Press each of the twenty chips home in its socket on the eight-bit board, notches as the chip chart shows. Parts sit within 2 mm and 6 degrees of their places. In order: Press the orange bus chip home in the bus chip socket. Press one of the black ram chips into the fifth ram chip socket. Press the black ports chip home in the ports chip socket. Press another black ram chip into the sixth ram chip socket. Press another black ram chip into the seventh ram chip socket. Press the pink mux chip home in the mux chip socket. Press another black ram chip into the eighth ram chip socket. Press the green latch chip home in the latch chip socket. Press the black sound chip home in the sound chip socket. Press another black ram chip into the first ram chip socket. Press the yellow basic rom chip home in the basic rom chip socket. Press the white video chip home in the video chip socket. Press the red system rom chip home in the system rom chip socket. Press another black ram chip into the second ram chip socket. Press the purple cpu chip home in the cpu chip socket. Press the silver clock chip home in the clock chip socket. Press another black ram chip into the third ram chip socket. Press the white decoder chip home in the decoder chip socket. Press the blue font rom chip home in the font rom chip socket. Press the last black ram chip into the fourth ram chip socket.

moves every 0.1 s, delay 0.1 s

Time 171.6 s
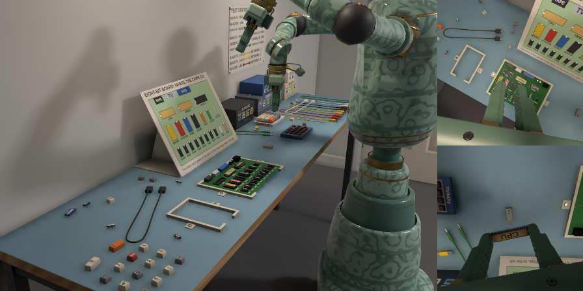C520 R553605631500600500477500403049e578535697 L515544558458591498520512597014e578520505

B501509497
B502516495
B503522493
L500500498 B504528491
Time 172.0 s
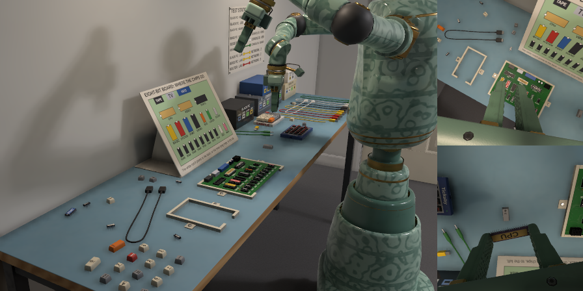C520 R552605628500600500476500403049e577535695 L513544555458591498521512597014e576520502

B505534490
B506539488
B506544486
B507549485
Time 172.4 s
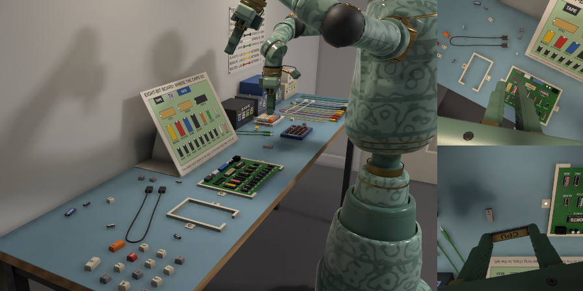C520 R547605617500600500473500404049e575535684 L506544546458591499524512596014e568520492

B507552484
B508556483
B509558482
B509561481
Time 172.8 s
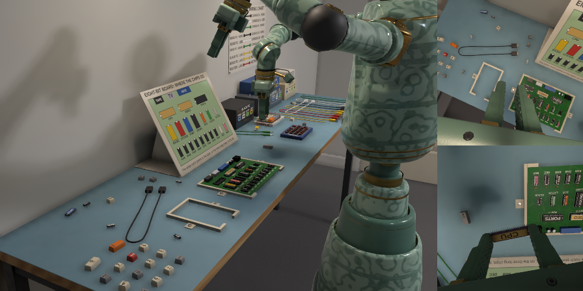C520 R539605602500600500469500405049e570535668 L494544532458591501528512595014e554520476

B509561481
B509562481
B509562481
B509560481
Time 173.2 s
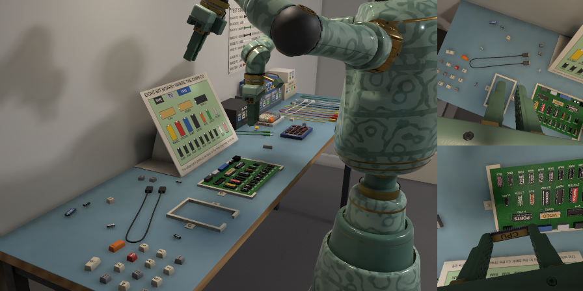C520 R528605584500600500464500407049e563535649 L480544517458591504534512593014e536520457

B509559481
B508557482
B508553484
B507550485
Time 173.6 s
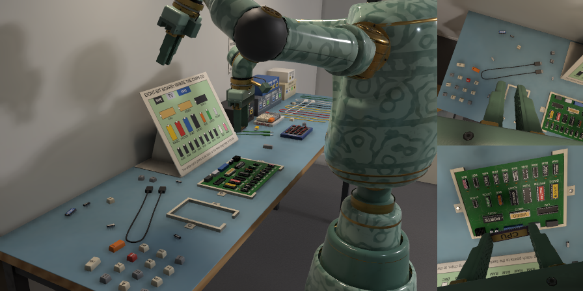C520 R517605568501600500459500409049e555535630 L465544504458591506539512592014e519520441

B506546486
B506541487
B505535489
B504530491
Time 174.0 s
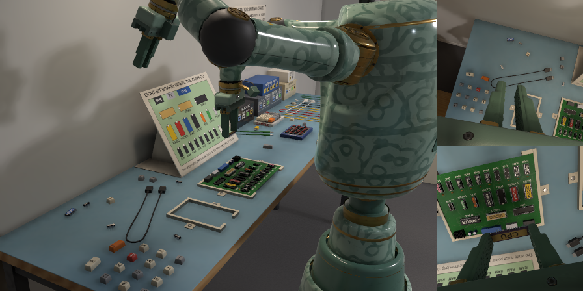C520 R508605556500600500455500411049e549535616 L454544494458591508542512590014e504520429

B503524493
B503518495
B502511497
hold
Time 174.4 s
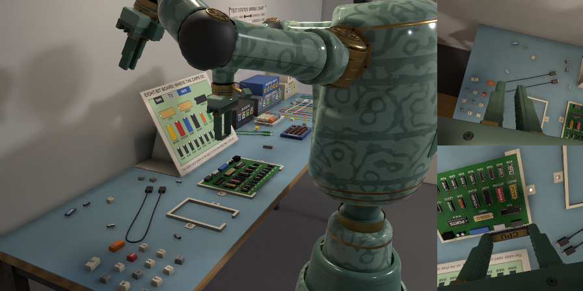C520 R504605550501600500453500412049e545535609 L448544489459591509544512589014e496520422

hold
hold
hold
hold
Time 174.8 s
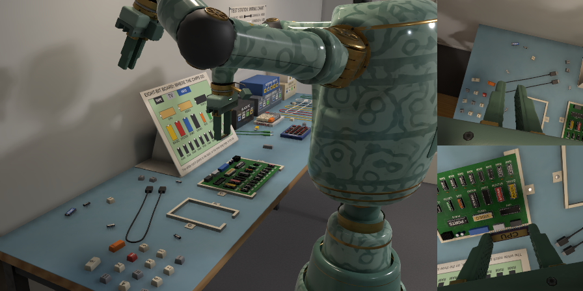C520 R504605550500600500453500412049e544535608 L448544489459591509544512589014e495520421

hold
hold
R501500500 L501500500
R500505500e499504500 L500505500e499506501
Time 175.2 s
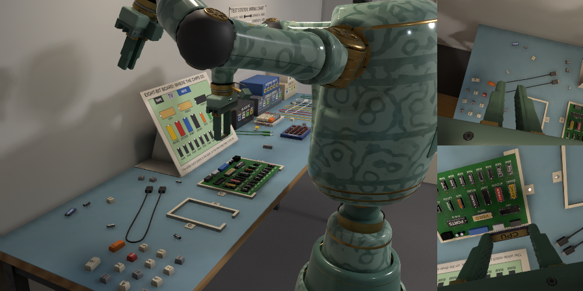C520 R503605550500600500453500412049e544535608 L448544489459591509544512589014e495520421

R500513500e497511502 L499513500e497516501
R500521500e495519503 L499521501e495524501
R500527500e494523503 L499528501e495528500
R500526500e494523503 L500526500e496527500
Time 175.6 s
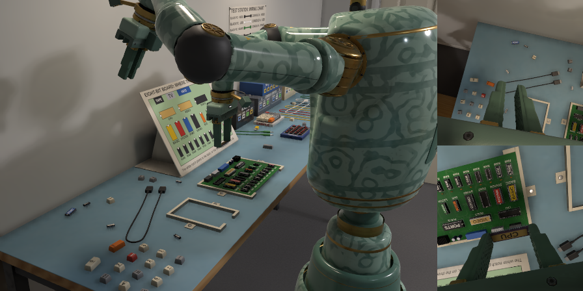C520 R503612550501600500453500412049e543540609 L447551489459591509544512589014e494526422

R501523500e494522504 L501523499e496525500
R501521500e494521504 L501521499e496524500
R500520500e494520504 L501520500e496523500
R500516500e494518504 L501516500e495522501
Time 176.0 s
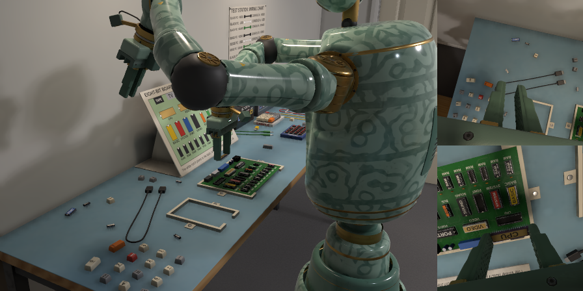C520 R503622550500600500453500412049e540549610 L447561489459591508544512589014e492537421

R501509500e495512504 L502508499e496517501
R501502500
hold
hold
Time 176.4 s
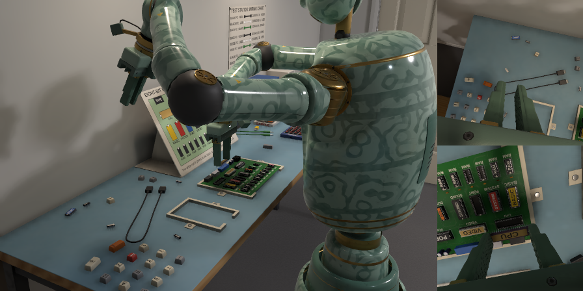C520 R503625550500600500453500412049e538554612 L447564489459591509544512589014e491544421

hold
hold
R499507501502500504500
R499515502504500508500
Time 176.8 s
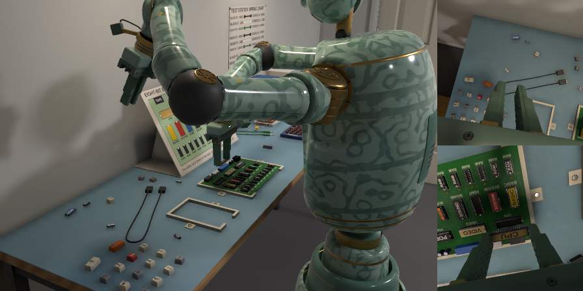C520 R503626550500600500453500412049e539554611 L448564489459591509544512589014e491544421

R498523504506500511500
R497526505507500512500
R497523504506500511500
R498516502504500509500
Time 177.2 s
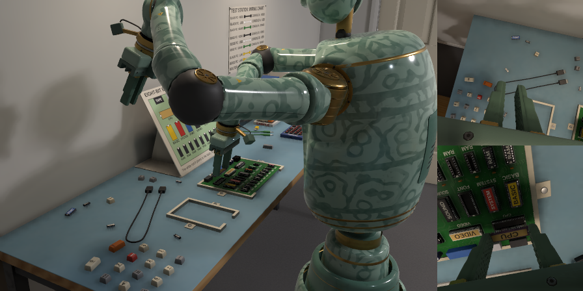C520 R502635552485598508453500412049e538557610 L448564489459591509544512589014e491544421

R500507502 L501499500
R501502501501500502500
R500500500
hold
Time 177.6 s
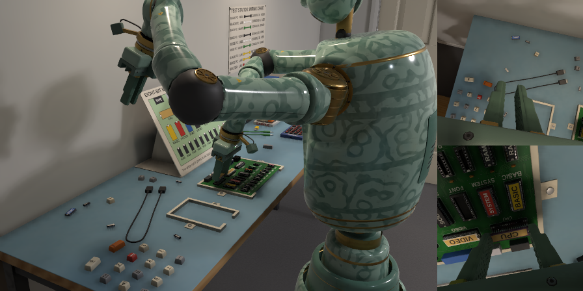C520 R502639552478597511453500412049e538559610 L448564489459591509544512589014e491544421

R500500500
R500502500
R500504500
R500505500
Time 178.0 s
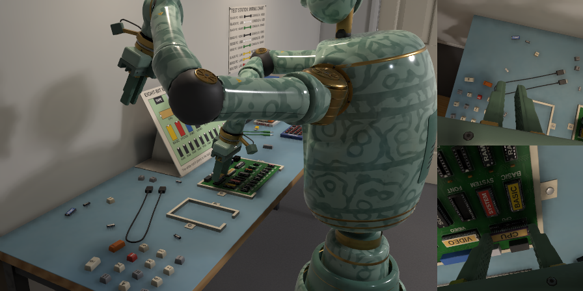C520 R502639552478597511453500412049e538559609 L448564489459591509544512589014e491544421

R501504500
R501503500
R501503500
hold
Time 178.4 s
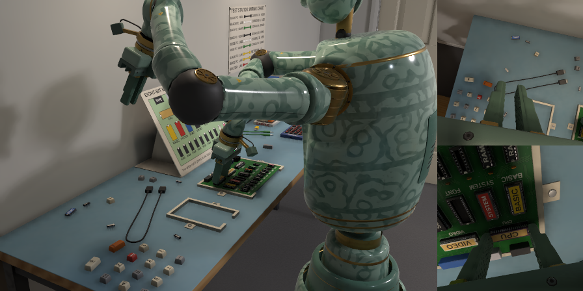C520 R502641552478597511453500412049e538560609 L448564489459591509544512589014e491544421

hold
R500505500
R500509500
R500513500
R500515500
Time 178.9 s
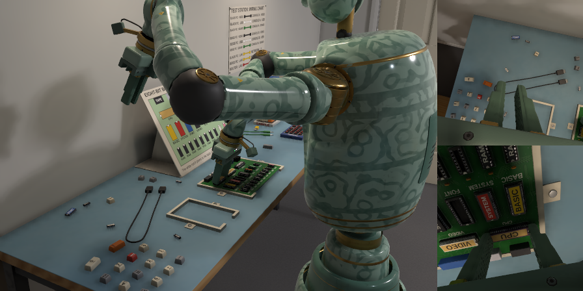C520 R502641552478597512453500412049e538561609 L448564489458591509544512589014e491544422

R501516500
hold
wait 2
R500508500
R500503500499500498510
